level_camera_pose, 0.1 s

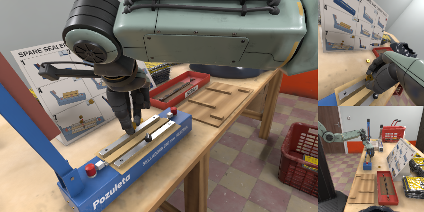R -91 255 393, 0 100 0, 9 0 100, 16, tips 18 38 148, 31 73 149, 8 72 149, -13 52 68. Base. Camera 352, -4 48 88, 100 9 0
R477564348500600500509500600016t500500500i500500500m500500500r500500500 B500500500

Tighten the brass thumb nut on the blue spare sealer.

R477564348500600500510500599001t504514496i499495498m500495498
